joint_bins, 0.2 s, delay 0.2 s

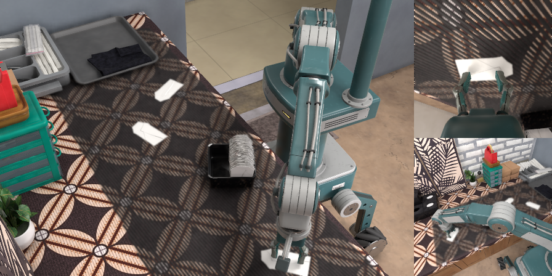R joints -55 61 53 0 66 4, 410 559 21, 0 1 -100, 77 -64 -1, 45. Base. Camera 816 1067 955, -29 -67 -68, -92 40 0

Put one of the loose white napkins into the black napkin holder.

128 129 128 128 128 128 163 128 128 128
